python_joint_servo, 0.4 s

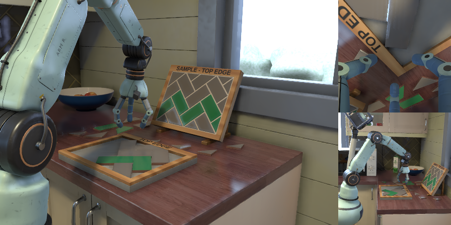R joints -23 16 99 3 55 -95, 427 208 87, -3 11 -99, -42 90 11, 66, tips 0 -41 146, 36 20 147, -35 20 147. Torso joints 232. Base. Camera -252 -601 359, 71 67 -22, 68 -73 1
arm.servo_j([-0.393, 0.282, 1.724, 0.061, 0.966, -1.654])
arm.gripper.move(0.066)
arm.move_thumb(0.000, -0.041, 0.146)
arm.move_index(0.036, 0.020, 0.147)
arm.move_middle(-0.035, 0.020, 0.147)
torso.move(0.232)
base.move(0.000, 0.000, 0.000)

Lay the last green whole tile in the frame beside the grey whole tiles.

arm.servo_j([-0.391, 0.301, 1.695, 0.068, 0.996, -1.657])
arm.gripper.move(0.067)
arm.move_thumb(0.000, -0.042, 0.147)
arm.move_middle(-0.035, 0.021, 0.147)
